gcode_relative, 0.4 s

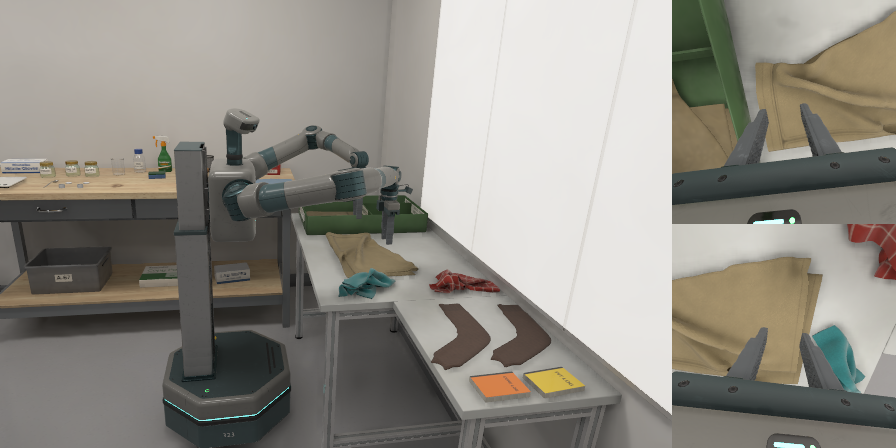R 642 -223 916, 3 0 -100, 0 -100 0, 50. L 610 123 913, 3 0 -100, 0 -100 0, 50. Base. Camera 65 -1869 1536, 21 93 -31, 98 -20 4

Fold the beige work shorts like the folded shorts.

T1 G91 G1 X64.5 Y-0.9 Z-40.3 A0.2 B0.8 C0.0 S50.3
T2 G91 G1 X34.4 Y5.5 Z-39.3 A0.3 B1.0 C0.0 S50.0
